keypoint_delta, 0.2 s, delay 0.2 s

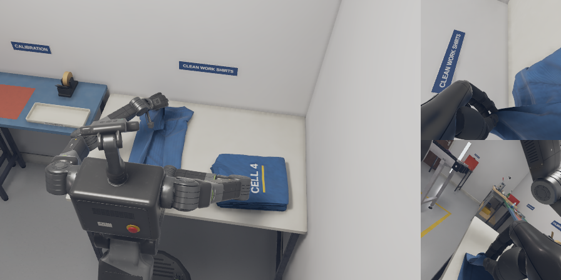R -303 1570 1038, -43 90 6, -89 -44 13, 0, tips 14 41 123, 16 57 126, 4 55 126, -13 49 122, -28 51 110. L -198 1517 1523, -6 79 61, -90 22 -38, 0, tips 17 -47 121, 21 -59 126, 4 -54 124, -12 -51 122, -28 -53 109. Base. Camera 2444, 3 76 65, 100 -4 0

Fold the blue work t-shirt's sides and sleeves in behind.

R499500499t504525488i503481492m501491496r500500500 L499500501499501500499501500t501479489i499519492m500505497r500500500 B500500500
